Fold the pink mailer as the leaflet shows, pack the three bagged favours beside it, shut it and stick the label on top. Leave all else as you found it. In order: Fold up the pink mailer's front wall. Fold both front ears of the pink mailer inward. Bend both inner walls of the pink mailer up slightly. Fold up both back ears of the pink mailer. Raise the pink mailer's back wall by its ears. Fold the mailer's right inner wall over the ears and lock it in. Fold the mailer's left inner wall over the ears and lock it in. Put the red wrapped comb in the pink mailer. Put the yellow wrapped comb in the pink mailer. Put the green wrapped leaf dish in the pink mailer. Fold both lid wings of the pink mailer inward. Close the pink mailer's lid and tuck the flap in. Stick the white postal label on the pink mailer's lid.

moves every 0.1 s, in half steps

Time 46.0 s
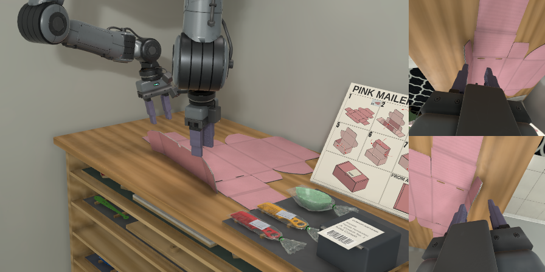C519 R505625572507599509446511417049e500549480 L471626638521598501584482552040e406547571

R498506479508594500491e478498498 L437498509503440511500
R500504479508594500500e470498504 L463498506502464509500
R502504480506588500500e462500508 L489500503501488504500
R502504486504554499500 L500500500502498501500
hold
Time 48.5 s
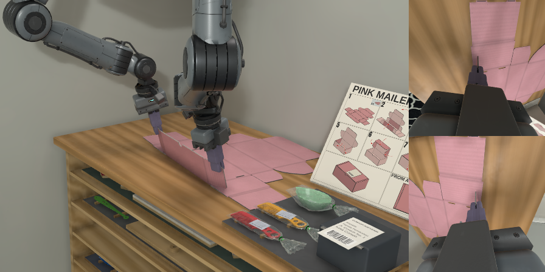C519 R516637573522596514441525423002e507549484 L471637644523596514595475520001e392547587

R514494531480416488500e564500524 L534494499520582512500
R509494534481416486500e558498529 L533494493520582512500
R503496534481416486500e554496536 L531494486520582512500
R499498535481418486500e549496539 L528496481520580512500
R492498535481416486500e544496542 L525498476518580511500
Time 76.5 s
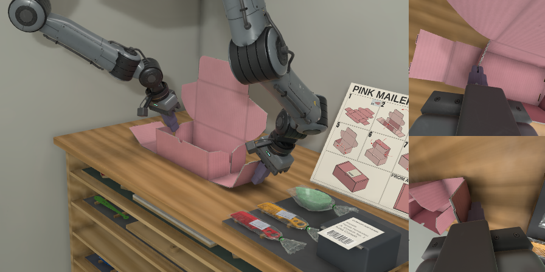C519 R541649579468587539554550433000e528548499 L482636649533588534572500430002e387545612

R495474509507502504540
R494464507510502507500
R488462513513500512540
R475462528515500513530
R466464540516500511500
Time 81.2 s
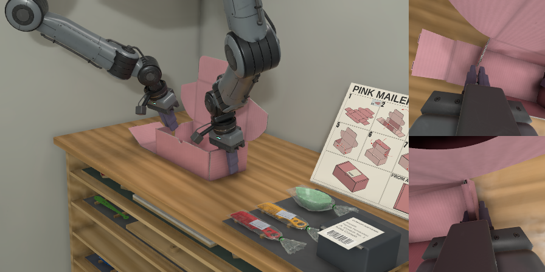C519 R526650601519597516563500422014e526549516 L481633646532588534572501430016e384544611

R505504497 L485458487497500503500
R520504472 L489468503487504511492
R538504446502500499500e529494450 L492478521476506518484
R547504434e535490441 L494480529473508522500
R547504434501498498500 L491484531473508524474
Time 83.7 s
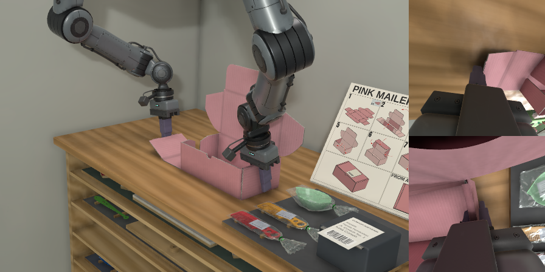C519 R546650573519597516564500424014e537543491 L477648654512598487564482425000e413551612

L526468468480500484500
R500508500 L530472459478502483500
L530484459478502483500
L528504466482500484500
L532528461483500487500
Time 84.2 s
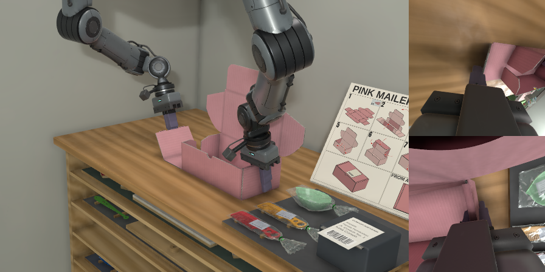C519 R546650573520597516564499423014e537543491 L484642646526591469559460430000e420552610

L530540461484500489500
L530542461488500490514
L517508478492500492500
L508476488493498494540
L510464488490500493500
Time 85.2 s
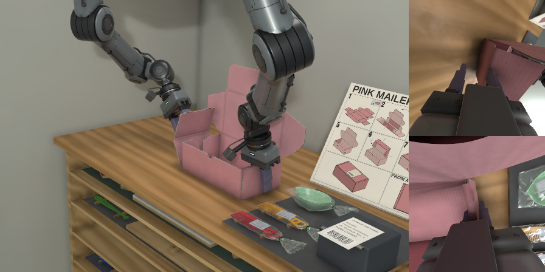C519 R546650573520597516564499423014e537543491 L495636632542576450549434442047e428552611

L542478447497500497500
L539482449
L535488458501500502500
L529494464505500504500
L522502473512500510500
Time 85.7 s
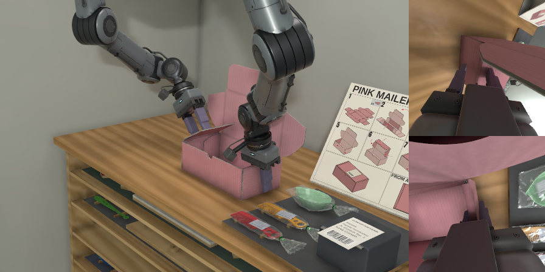C519 R546650573520597516564500423014e537543491 L506631620542576450549435442047e431552601

L514510479520500518500
L507514490529500523500
L504516493532500526500
L501522496534500528500
L498528499536500529490
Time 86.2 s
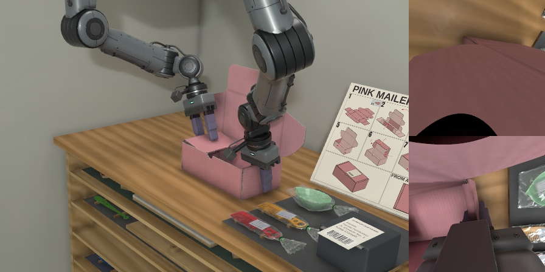C519 R546650573519597516564500423014e537543492 L509635617524593471560463429048e425553594

L497532503540498521500
L496532505542496514479
L493532509539498509500
L492532512534498505473
L493530510524498496500
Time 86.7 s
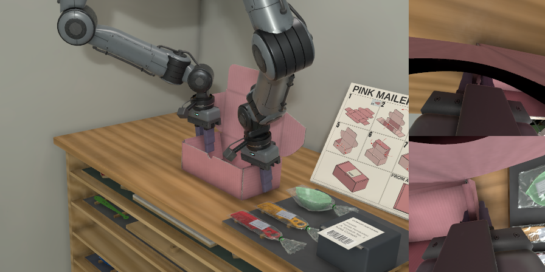C519 R546650573520597516564499423014e537543491 L507642619511599504564496423022e419552610

L498532506516500488493
L496534505510500486500
L499534502507500490495
L498526501505500495500
L496520499502500499496
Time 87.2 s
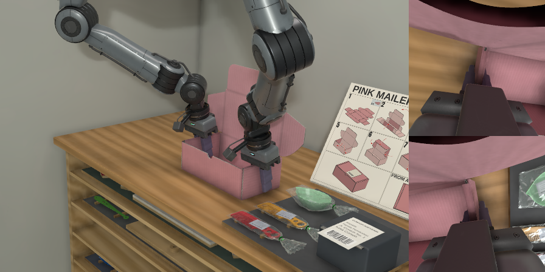C519 R546650573519597516564500423014e537543492 L508647621520597517564500423013e417551615

R498510499 L496524499500500500506
R498512499 L497532497
R498516499 L497532497
R498520499502498499510 L495528496498498499510
L495526496
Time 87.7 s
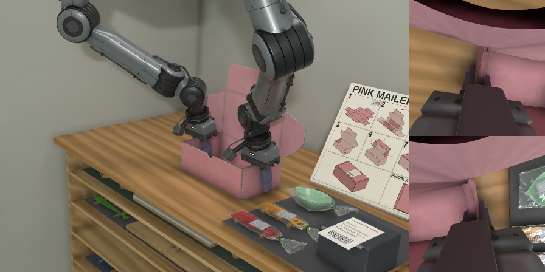C519 R546650573520597516564500423014e537543492 L508650621520597517564500424013e418551614

R496522499 L495526496500500500500
R496526499 L495528496
R499528498e502504515 L497532497500500500503
R499528498501500498492 L496528499501500498492
R501526498
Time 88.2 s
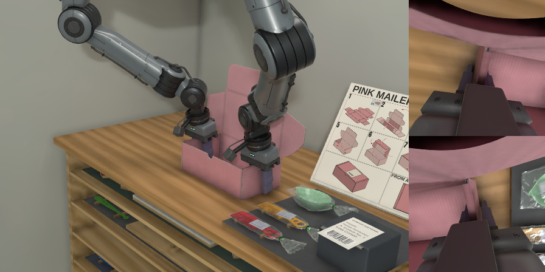C519 R546651573518597516565500424024e538543493 L508651621519597515564499424017e419551614

R500516500 L496516501
R500506500 L496508501
R500506500 L496506501
R500506500
L496508499502500499500
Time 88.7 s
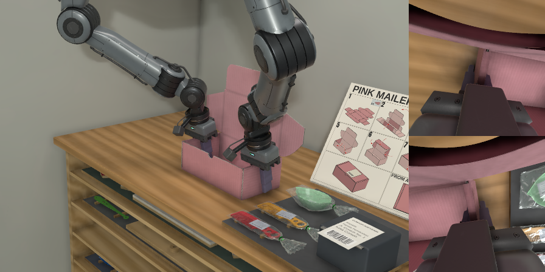C519 R546650573519597516565500424016e538544492 L507650621519597516565500424016e418552614

hold
hold
hold
R498508499502500499514 L497508497501500498514
hold
hold
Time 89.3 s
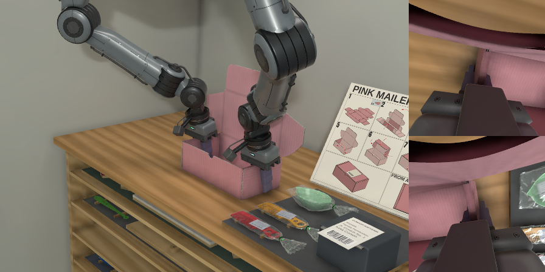C519 R546650573519597517565500424016e538543492 L507650621519597516565500424016e418552614

hold
hold
hold
R493486494 L493488494
R485446487 L485450487
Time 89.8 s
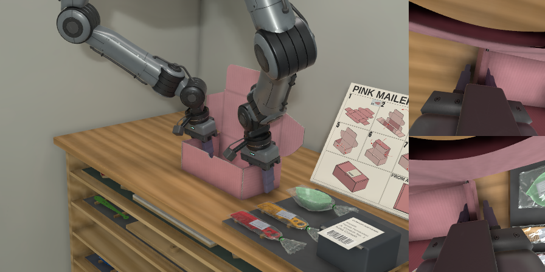C519 R546649573519597517565500424030e538543490 L507649621519597516565500424030e417552614

R480414484 L483420485
R482406483e510476449 L483410487
R489414472498492499515 L482414497499500502503
R497430451492476500500 L477424514496500507500
R506448433487460501538 L475436539492500514506
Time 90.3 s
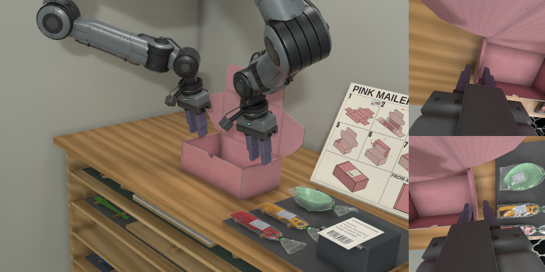C519 R542626564518597516571498429030e541536475 L501627619517597515564500424030e404550614

R511464424485450502500 L468444562490500520500
R508478419483444501540 L464450575489500524505
R499488423485438502531 L461454579489498526500
R487496428486434504500 L469466560490498520500
R478502431488434505500 L486484527495500509500
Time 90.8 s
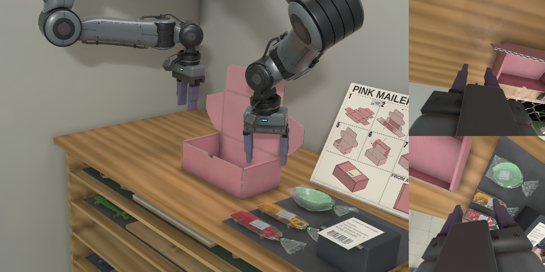C519 R542620544510599510597493478072e550523464 L492613636498600505564505424040e410552598

R471508432490434506500
R471510434488436505500
R474514437489436503500
R477520442491434504500 L499500502
R484530446491444504500
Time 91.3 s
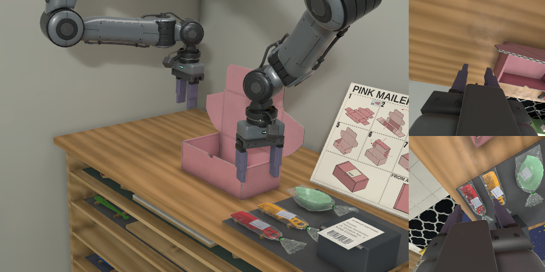C519 R535623525501600503591498540072e553515458 L491613637497600504564505424040e411552598

R495538457493466502500
R503548468498484501500
R511562474e495514509
R514554481500498500500
R508526492
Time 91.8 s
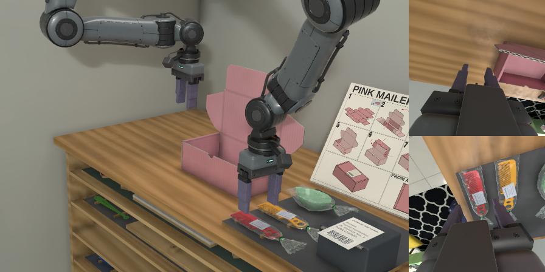C519 R536637517500600500583500556072e552517459 L491613637497600504564505424040e411552598

hold
hold
hold
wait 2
L502500501
hold
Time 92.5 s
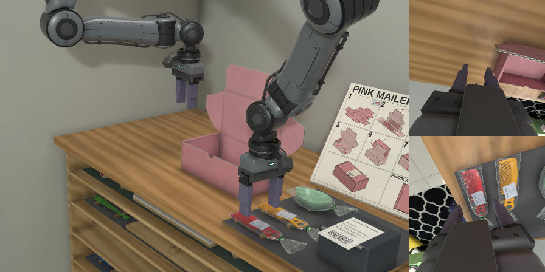C519 R536638516500600500583500556072e552517459 L491613637497600504564505424040e411552598

hold
hold
hold
R499500502e484508491
Re464516480
Re456518477
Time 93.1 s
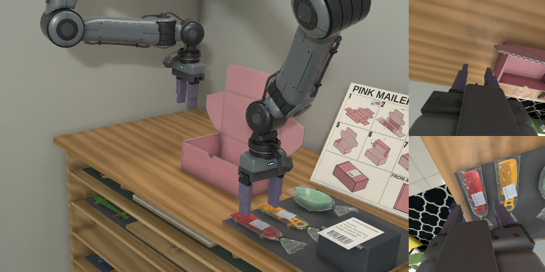C519 R536638517500600500583500556072e548519457 L491613637497600504564505424040e411552598

Re454518479
R502500501e450518480
Re447520483
Re442520484
Re437522487
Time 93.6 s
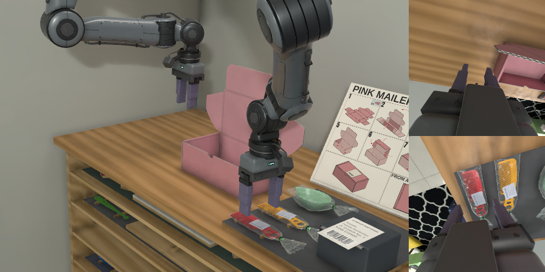C519 R537638517500600500583500556072e534524451 L491613637497600504564505424040e411552598

Re434522490
Re431522495
Re428524498
Re426524504
Re425524510
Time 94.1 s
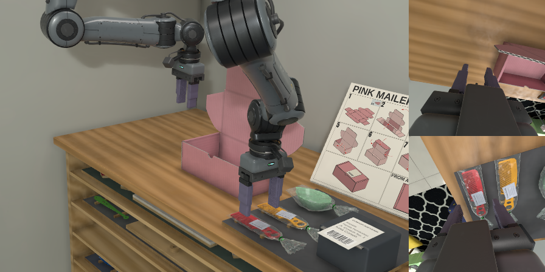C519 R536638516500600500583500556072e515530450 L491613637497600504564505424040e411552598

R501500502e423522516
Re424522520
Re425520525
R500500500e425518529
Re447510525
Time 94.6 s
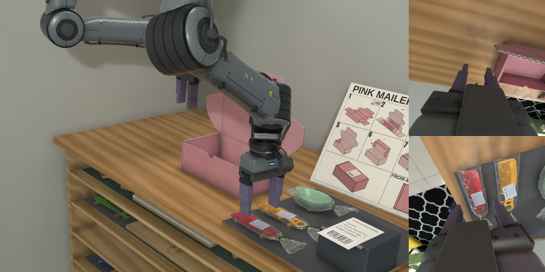C519 R536638517500600500583500556072e493536456 L491613637497600504564505424040e411552598

hold
R502500499
hold
hold
R494528507500492500500
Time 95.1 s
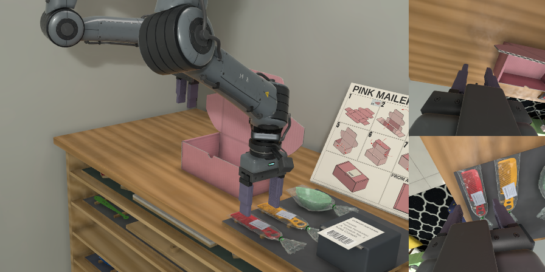C519 R536638517500600500583500556072e491536457 L491613637497600504564505424040e411552598

R493556510500486500496
R496554505500490500500
R500536500
R498518499
hold
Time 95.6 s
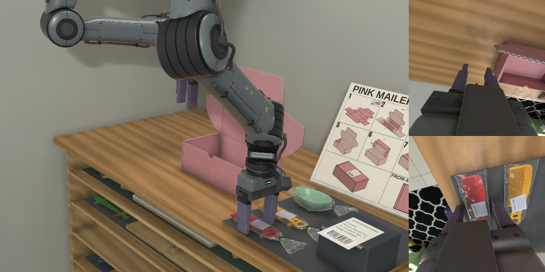C519 R535649517500600500579500561068e497538459 L491613637497600504564505424040e411552598

R500500500500500500496
hold
R500500500500500500496
hold
R500500500500500500496
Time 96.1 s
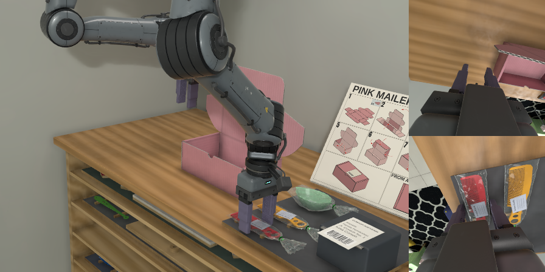C519 R535649517500600500579500561060e497538459 L491613637497600504564505424040e411552598

hold
R500500500500500500496
hold
R500500500500500500496
hold
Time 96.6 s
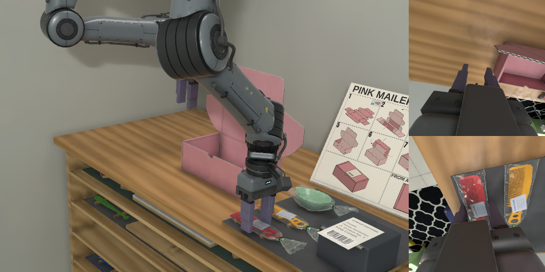C519 R536649517500600500579500561048e497538459 L491613637497600504564505424040e411552598

R500500500500500500496
hold
hold
R500494500
R500464500500500500496
R500430500e469486483
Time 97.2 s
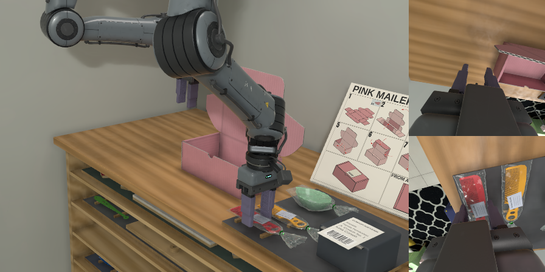C519 R536643518500600500579500561046e496537458 L491613638497600504564505424040e411552598

R499418502e460486487
R498418506e459492497
R497428520e463504513
R492444535e467516530
R488462557
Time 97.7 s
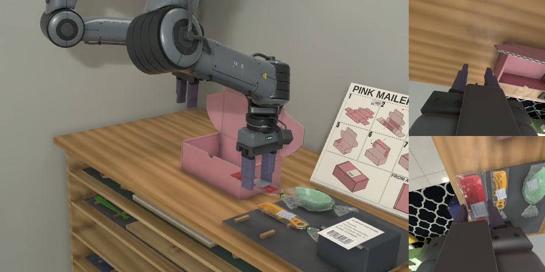C519 R534624523500600500579500561046e486537459 L491613637497600504564505424040e411552598

R485478575
R483492589
R480498600500498500500
R479500604
R479500604
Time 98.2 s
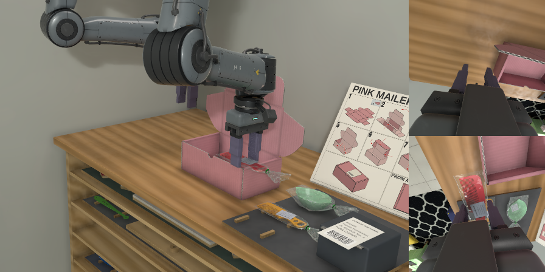C519 R529622550500600499578500562046e491545473 L491613637497600504564505424040e411552598

R480500602
R480500602502498501500
R477500604
R478500602
R479498604
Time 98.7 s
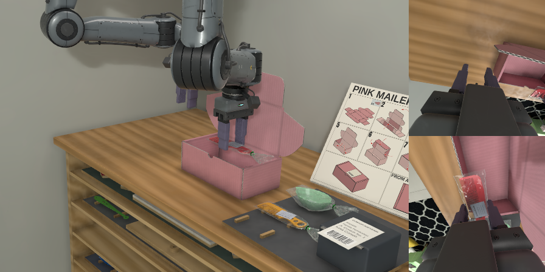C519 R522623578500600500578500563046e501552492 L491613637497600504564505424040e411552598

R479498604
R479500604500498500500
R480500594
R488498557
R495498517
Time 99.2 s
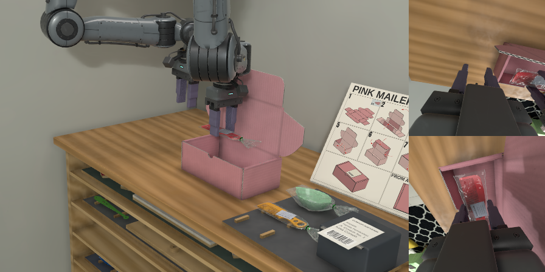C519 R518622600500600500577500563046e507552513 L491613638497600505564506424040e411552598

hold
hold
R500534500500500500490
R500570500
R502582499
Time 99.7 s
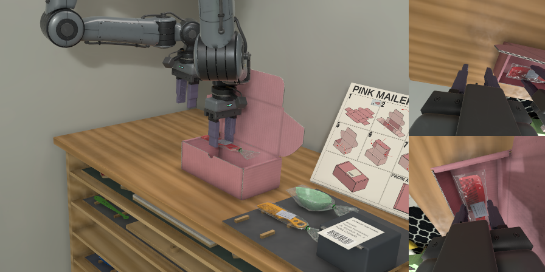C519 R518630600500600499577500563046e510552515 L491613637497600504564505424040e411552598

R502578501
R500574500
R500568500
R501554498
R500536500502500501514
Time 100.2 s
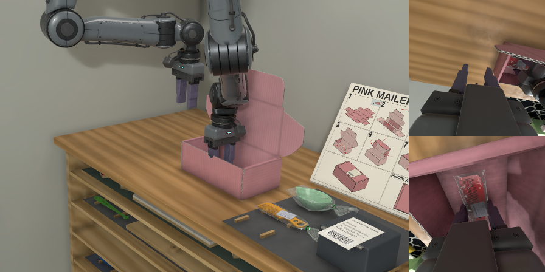C519 R518650600500600500578500563046e515550522 L491613637497600504564505424040e411552598

R498518501
hold
R500500500
hold
hold
